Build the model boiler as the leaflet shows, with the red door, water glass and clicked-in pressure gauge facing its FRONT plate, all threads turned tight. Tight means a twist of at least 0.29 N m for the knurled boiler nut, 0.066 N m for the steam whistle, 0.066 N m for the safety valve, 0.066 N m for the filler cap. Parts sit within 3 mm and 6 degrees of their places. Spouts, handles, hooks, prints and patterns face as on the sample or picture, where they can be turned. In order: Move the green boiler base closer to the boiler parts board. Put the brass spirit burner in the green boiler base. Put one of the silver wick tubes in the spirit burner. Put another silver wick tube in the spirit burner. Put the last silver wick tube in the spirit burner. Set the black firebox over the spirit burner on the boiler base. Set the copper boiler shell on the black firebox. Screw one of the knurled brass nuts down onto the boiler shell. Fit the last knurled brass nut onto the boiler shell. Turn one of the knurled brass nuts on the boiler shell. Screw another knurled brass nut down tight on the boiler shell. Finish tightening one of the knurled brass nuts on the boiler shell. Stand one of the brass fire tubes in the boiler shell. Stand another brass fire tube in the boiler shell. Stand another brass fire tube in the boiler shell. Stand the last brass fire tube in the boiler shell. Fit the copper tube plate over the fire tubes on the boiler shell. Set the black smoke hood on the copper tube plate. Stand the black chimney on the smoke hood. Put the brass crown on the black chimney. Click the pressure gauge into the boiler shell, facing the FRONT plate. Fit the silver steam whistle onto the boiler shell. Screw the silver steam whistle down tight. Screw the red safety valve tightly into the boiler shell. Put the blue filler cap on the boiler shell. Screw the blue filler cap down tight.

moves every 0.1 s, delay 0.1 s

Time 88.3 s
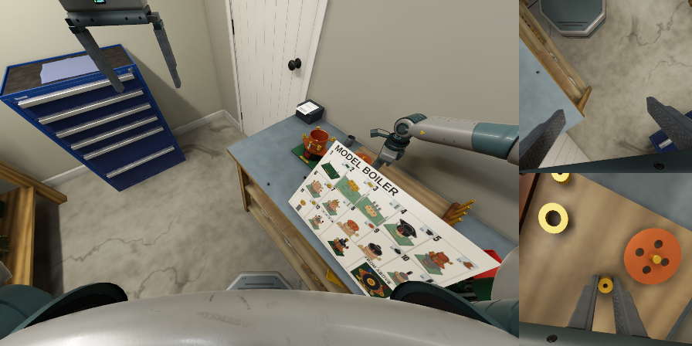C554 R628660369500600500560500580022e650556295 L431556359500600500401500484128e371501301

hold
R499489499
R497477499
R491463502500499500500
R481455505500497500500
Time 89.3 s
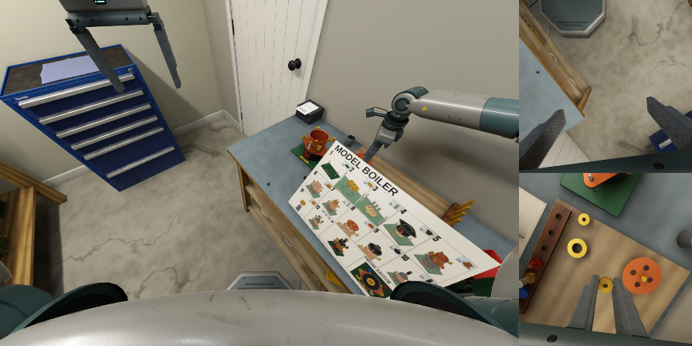C554 R615640373500600500555500583022e647547299 L431556359500600500401500484128e371501301

R446465515500493500500e473486531
R445471515500493500500e470487532
R446479515500494500500e468490532
R454491513500495500500
R464504510500496500500
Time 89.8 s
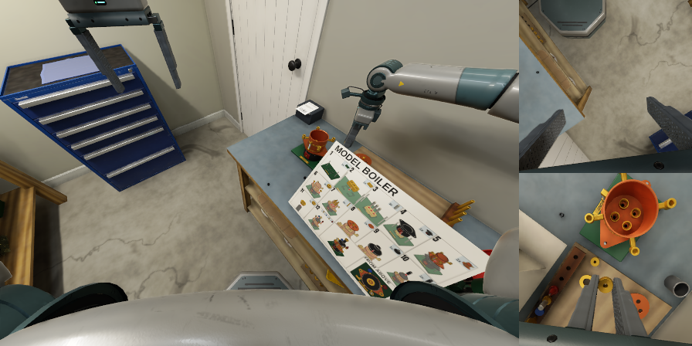C554 R588625381500600500545500589022e636540312 L431556359500600500401500484128e371501301

R477523506500497501500
R487537503
R494540501
R498533500501499500500
R500519499
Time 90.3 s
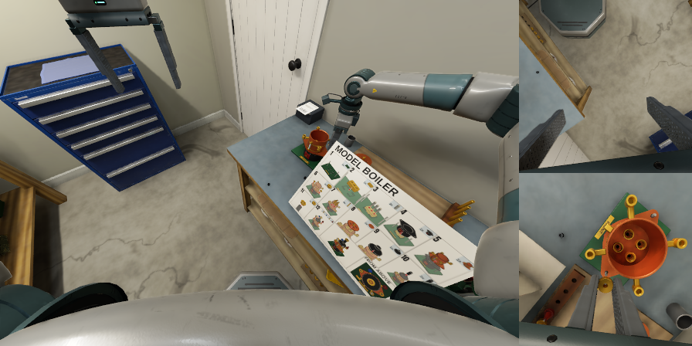C554 R578635384500600499541501591022e628546319 L431556359500600500401500484128e371501300

R500508498
hold
hold
hold
hold
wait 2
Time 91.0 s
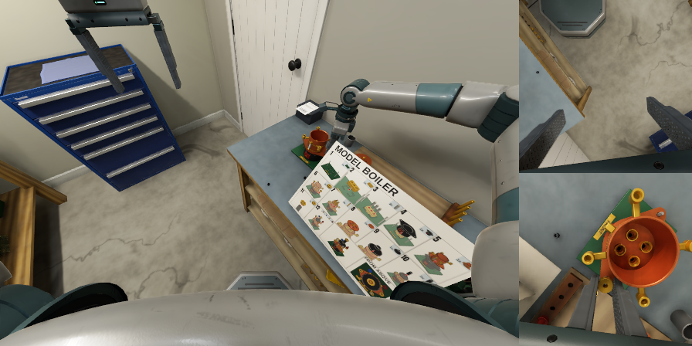C554 R578640384500600500540500591022e628548319 L431556359500600500401500484128e371501300

R500499499
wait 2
R500501499
R500502500
R500505499
R500506499
R500506499
R500505499
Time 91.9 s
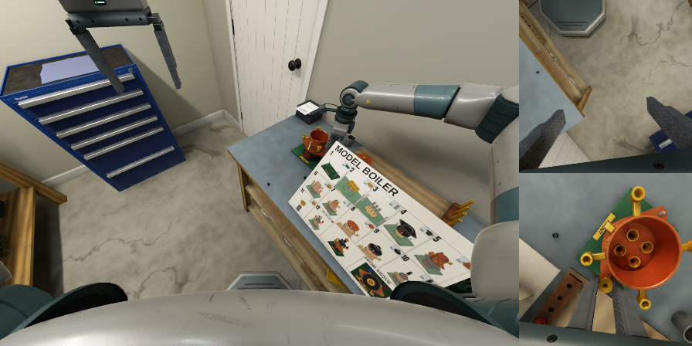C554 R578642384500600500540500591022e628549320 L431556359500600500401500484128e371501300

R500505499
R500505499
hold
hold
hold
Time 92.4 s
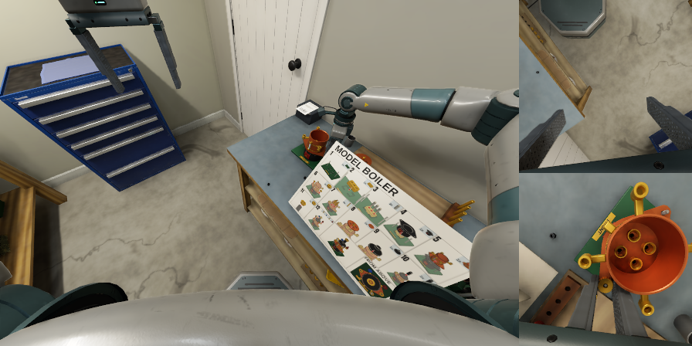C554 R578645384500600500540500591022e627551320 L431556359500600500401500484128e371501300

R500500499500515500490
R500500499500529500500e497498503
R500500499500539500500
R500500499500538500510
R500500499500527500504
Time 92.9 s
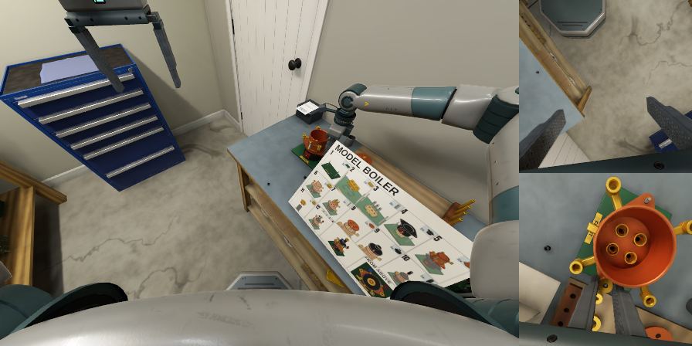C554 R578644385500600500565500576021e627549320 L431555359500600500401500484128e371501301

R500499500
R498499505
R495499509
R493499507
R494499500
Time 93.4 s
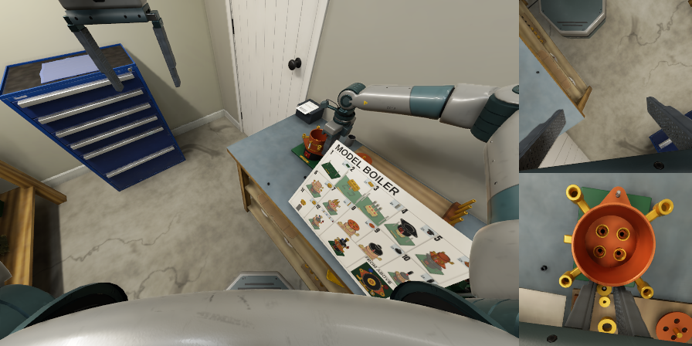C554 R577644386500600500581500559025e626550321 L431555359500600500401500484128e371501301

R503499488
R512499478
R512499479
R507499487
R504499496
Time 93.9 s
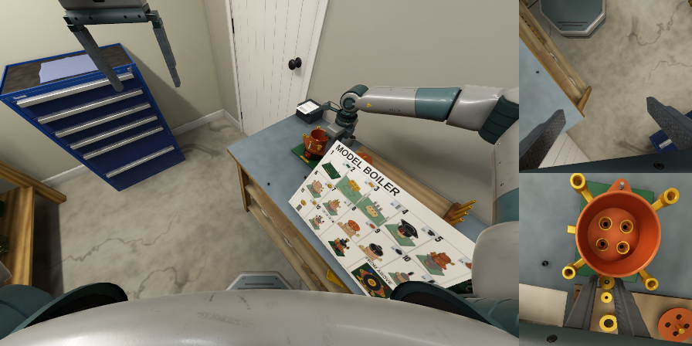C554 R579644382500600501581500559026e629549318 L431555359500600500401500484128e371501300

R503499503
R496499514
R488499521
R488499519
hold
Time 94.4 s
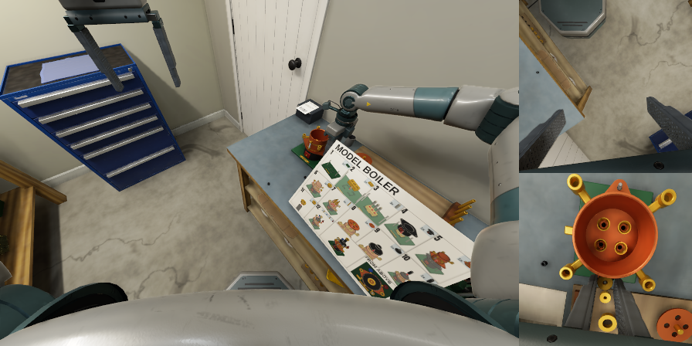C554 R578644385499600499581501559026e627550321 L431555359500600500401500484128e371501301

R496498502
R498498495
R504498485
R512499477e516495488
R511499480
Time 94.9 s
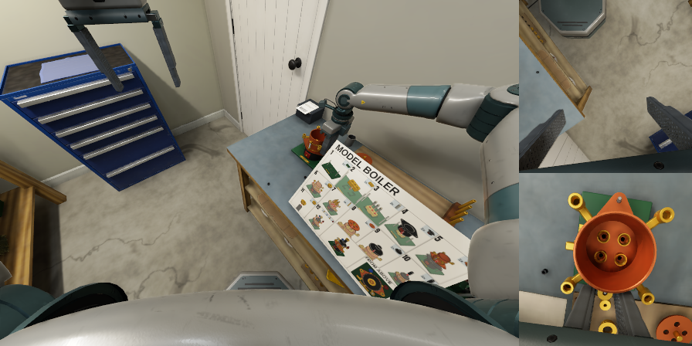C554 R576644386500600500581500559025e626550321 L431555359500600500401500484128e371501300

R507499488
R504499496
R503499503
R496499513
R488499521
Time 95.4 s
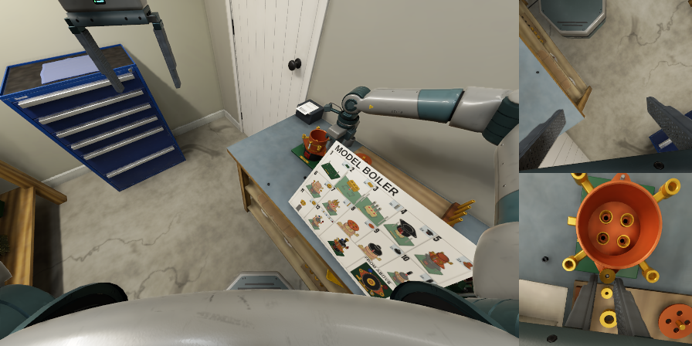C554 R580645382500600500581500559025e630549318 L431556359500600500401500484128e371501301

R488499518
R493499511
R497499502
R498499495
R504499485
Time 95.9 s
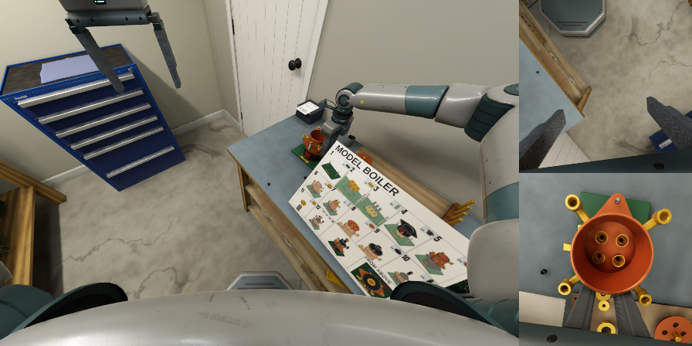C554 R576645387500600499581501559025e625550322 L431556359500600500401500484128e371501300

R512499478
R511499480
R506499487
R504499496
R503499503
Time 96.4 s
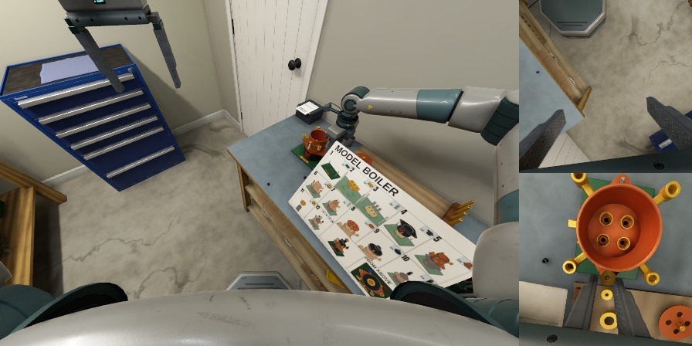C554 R579645381500600501581500559025e630549318 L431556359500600500401500484128e370501300

R496499513
R488499521
R488499519
hold
R496499502
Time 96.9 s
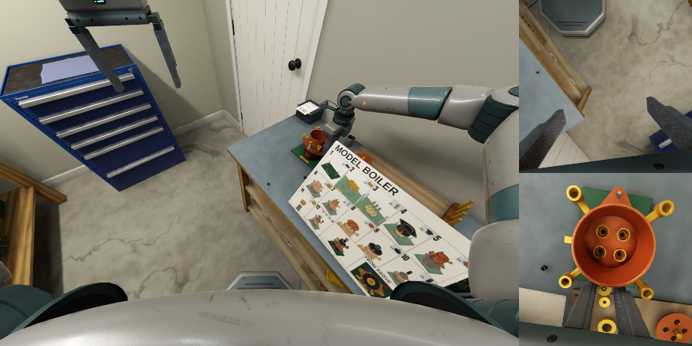C554 R577645387500600499581501559026e625551322 L431556359500600500401500484128e371501301

R497498496
R503498488
R509498482
R509499483
hold
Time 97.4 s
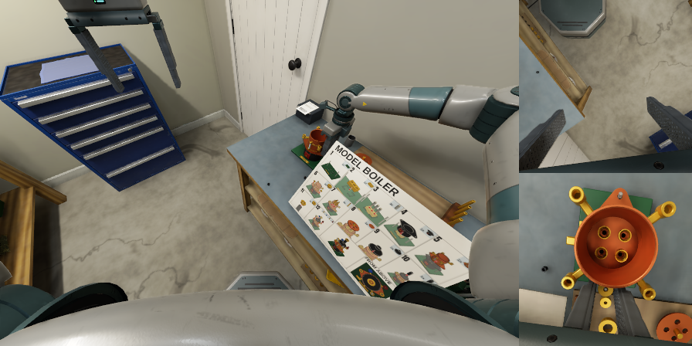C554 R576645385500600500581500559025e627550320 L431556359500600500401500484128e371501300

hold
R499499497
hold
R499499497
R500500495
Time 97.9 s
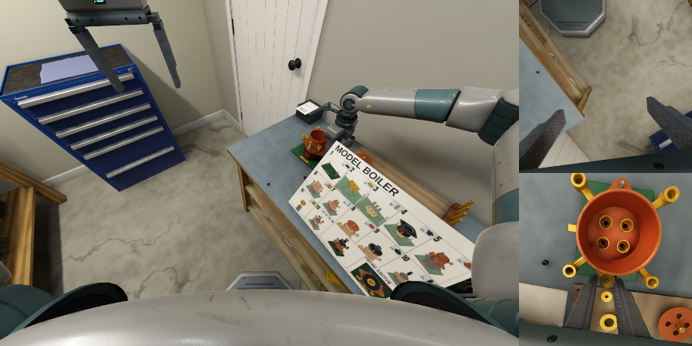C554 R578645382500600501581500559026e629550318 L431556359500600500401500484128e371501300

R501501493
R505501495
R506501501
R498500513
R489499522
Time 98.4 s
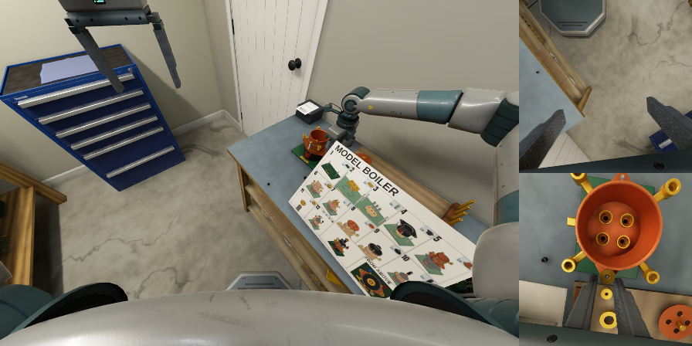C554 R580645381500600500581500559025e630550318 L431556359500600500401500484128e371501300

R489499521e480500515
R494499511
R496499501
R496499494
R502499484
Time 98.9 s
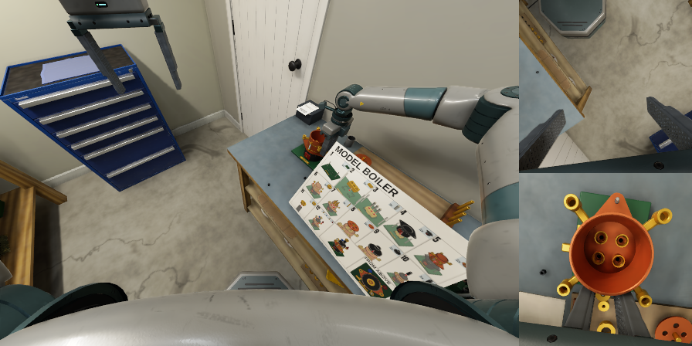C554 R577646387500600499581501559025e625551322 L431557359500600500401500484128e371502301

R510498477
R510498478
R505498486
R504498496
R504498504
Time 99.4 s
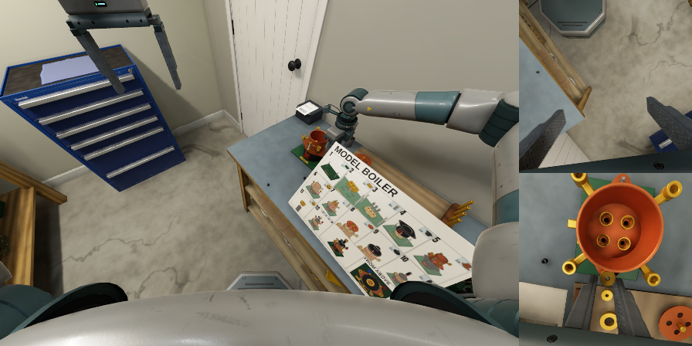C554 R579646381500600501581499559026e630550318 L431557359500600500401500484128e370502300

R498499515
R490499522
R490499520
R494499511
R496499502
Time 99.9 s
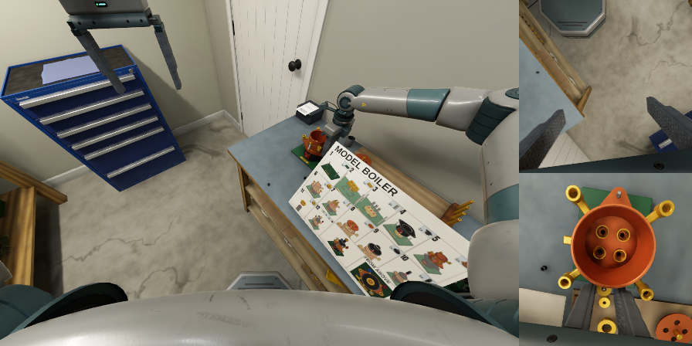C554 R577646387499600499581501559026e625552322 L431557359500600500401500484128e371502301

R496499494
R502499484
R511499476
R510499478
R506499486
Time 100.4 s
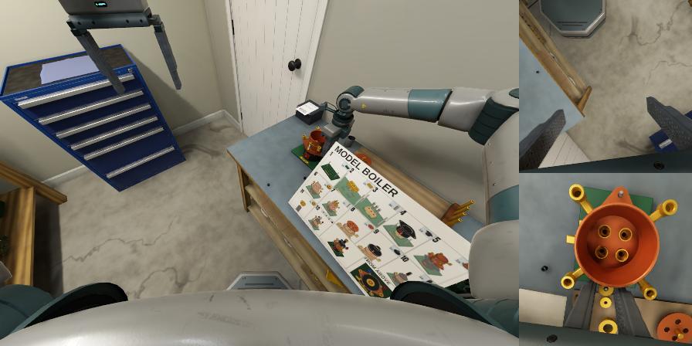C554 R577646385500600500581500559026e628551319 L431557359500600500401500484128e370502300

R504499497
R505499504
R498499514
R489499521
R490499520
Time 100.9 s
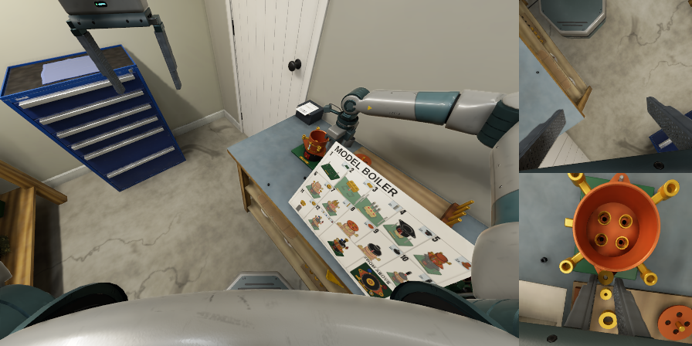C554 R580646383500600500581501559026e629551319 L431557359500600500401500484128e371502301

R494499512e487498510
R495499502
R495499495
R502499484
R511499476
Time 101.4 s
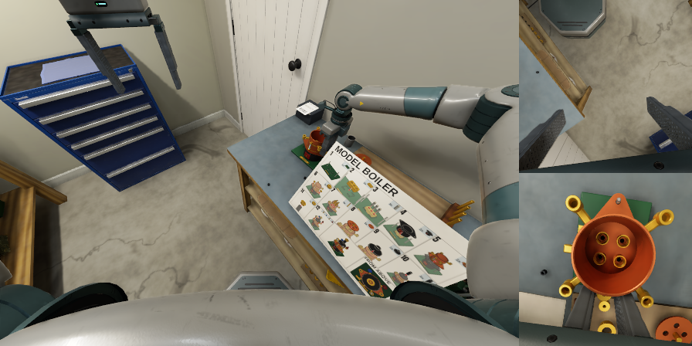C554 R576646387500600500581500559026e624551322 L431557359500600500401500484128e371502300

R511499476
R507499485
R505499496
R505499504
R498499515
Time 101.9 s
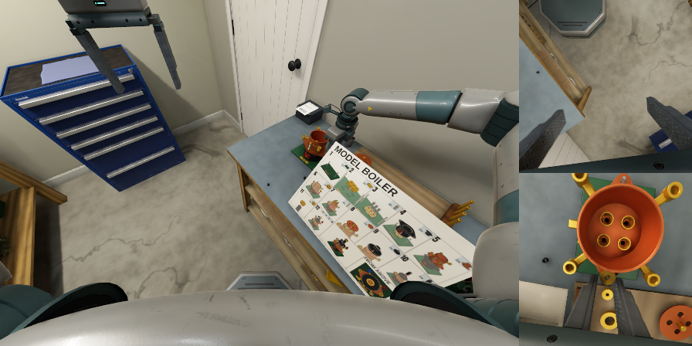C554 R579646381500600501581500559025e630550318 L431556359500600500401500484128e370502300

R490499522
R490499520
R494499512
R495499502
R495499495
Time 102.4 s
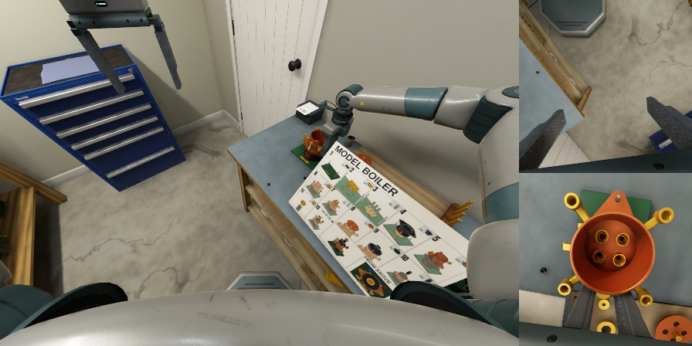C554 R577646387500600499581501559026e625551322 L431557359500600500401500484128e371502301

R500499487
R508499481
R508499480
hold
hold
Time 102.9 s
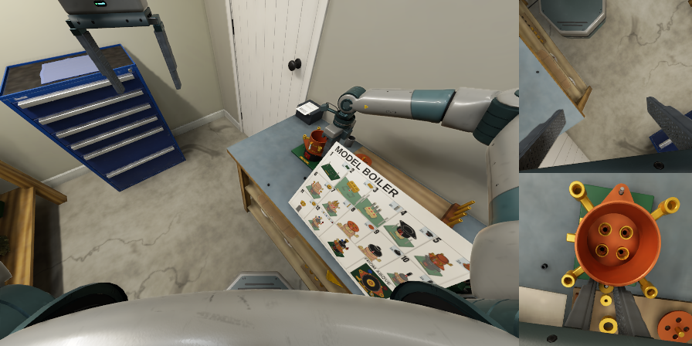C554 R578646383500600501581500559026e628550319 L431557359500600500401500484128e370502300

hold
hold
R498499496499500500503
hold
hold
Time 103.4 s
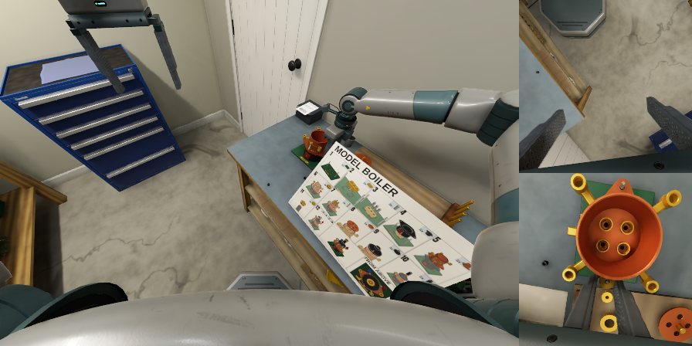C554 R578646382500600501581499559026e629550318 L431557359500600500401500484128e370502300

hold
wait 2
R499490498
R499480498
R499464498
R500453497e502476497
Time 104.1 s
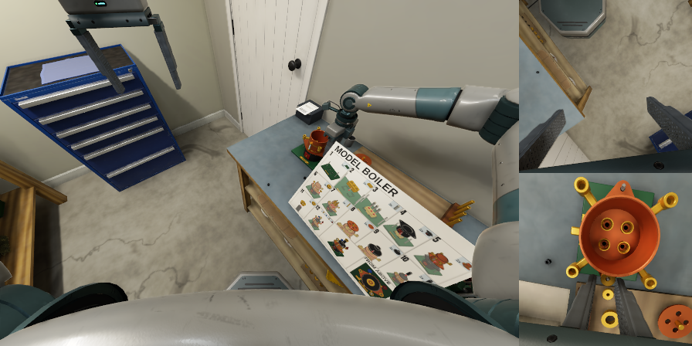C554 R578642382500600500581500559029e629549318 L431557359500600500401500484128e370502300

R503453496
R508462493500499500500
R514476488500498500500
R519489484500498500500
R521503483499498500500
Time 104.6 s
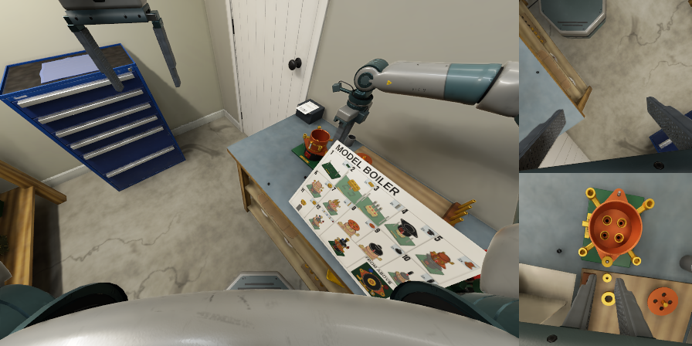C554 R581624379500600501580500560029e633539314 L431555359500600500401500484128e371501300

R518515485499498500500
R512530490
R506543494500499500500
R502551497
R501553498e493525507
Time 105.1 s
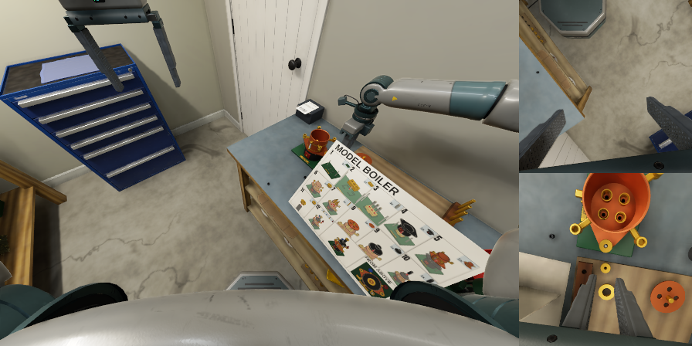C554 R587636375500600500579500562029e638544310 L431555359500600500401500484128e371501301

R500543498e493519507
R500531499
R499516499
hold
hold
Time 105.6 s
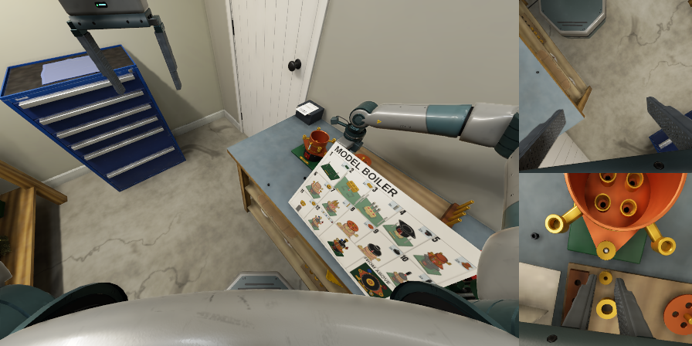C554 R587654374500600500578500562029e636553312 L431557359500600500401500484128e370502301

R500499499
hold
R500500499
R500507499
R500514499
R500519499
R500518499
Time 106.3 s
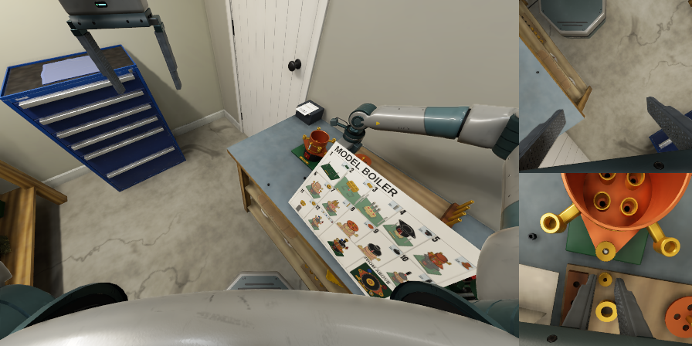C554 R588656374500600500579500562029e636555312 L431557359500600500401500484128e371502301

R500511499
hold
R499500499
R499499499500500500495
hold
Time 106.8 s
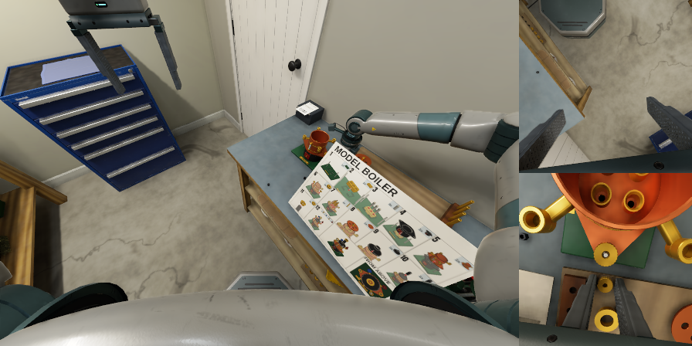C554 R588661374500600500579500562029e635558313 L431557359500600500401500484128e370502301

R500499499500500500495
hold
hold
hold
R500489499500500500495
R500478499
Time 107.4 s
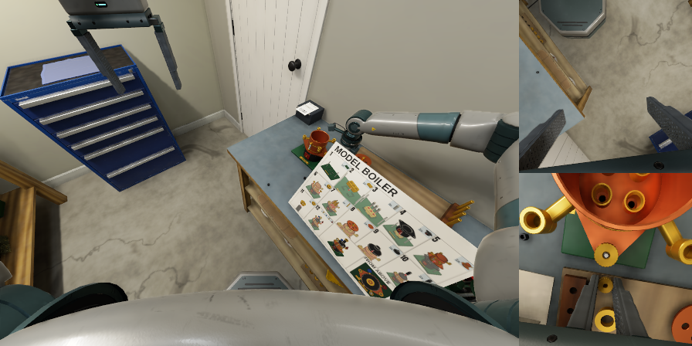C554 R587661374500600500579500562022e635558313 L431557359500600500401500484128e370502301

R500461500
R500449499e505475497
R499439499e506470494
R499438499e503470496
R497444502500498500500
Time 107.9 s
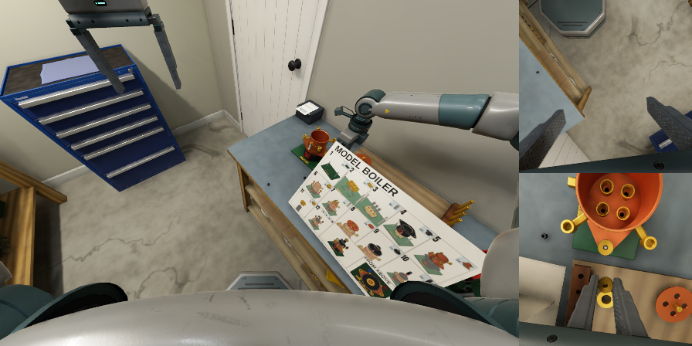C554 R588641374500600500579500562022e638548310 L431556359500600500401500484128e371501301

R494452507500497500500
R487466515500494499500
R479476524499491499500
R470486535499486499500
R465491543500484500500
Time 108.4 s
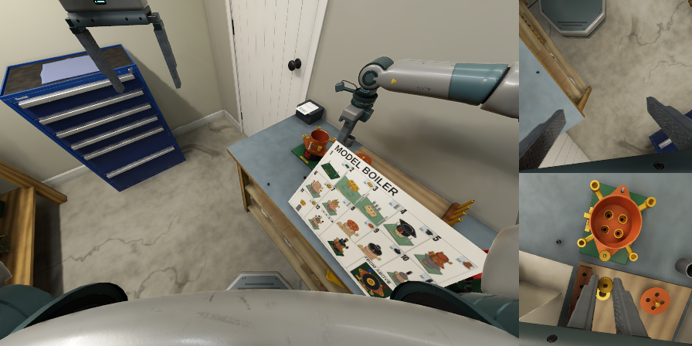C554 R582623381500600500573500569022e634539313 L431556359500600500401500484128e371501301

R462494547501482500500
R461494547501482500500
R463495545501483500500
R466499542501484500500
R473508534502487500500
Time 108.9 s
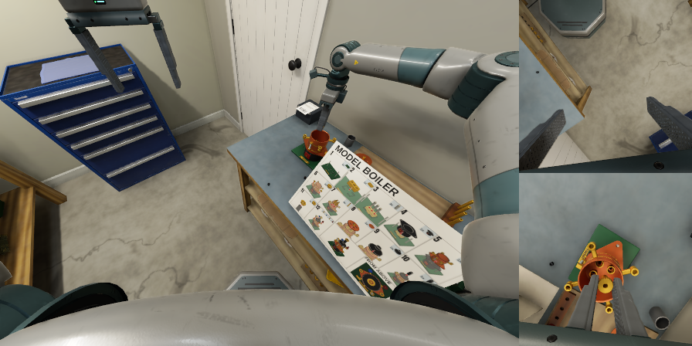C554 R565621402500600499551501586022e612540329 L431556359500600500401500484128e371501300

R480519524502491500500
R489533514502495500500
R495542507501497500500
R499542501e487525505
R501533500e491519502
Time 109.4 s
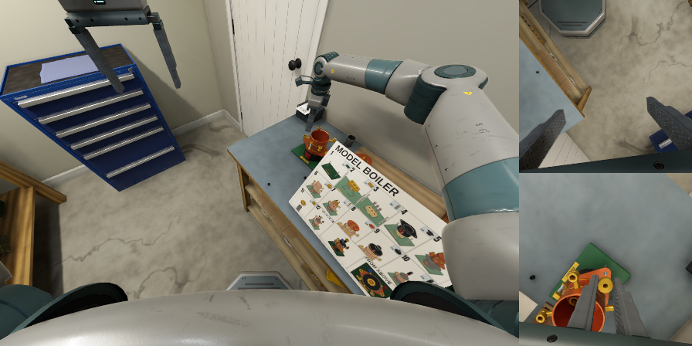C554 R558633411500600500541500591022e597548337 L431556359500600500401500484128e371501300

R501518499e493509502
Re495505501
hold
hold
hold
R501489499
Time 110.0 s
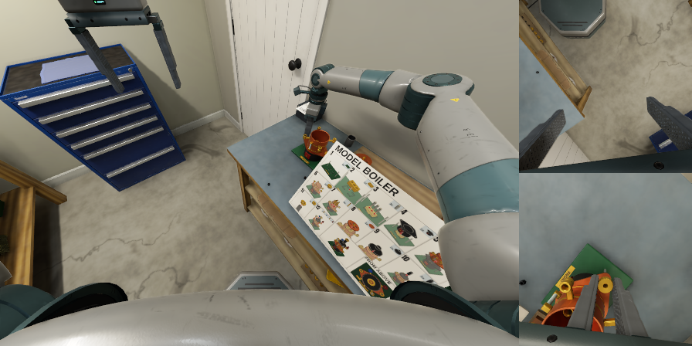C554 R558640412500600500541500591022e596553337 L431556359500600500401500484128e371501300

R500478499
R500462498
R501456497
R502466496
R503487495
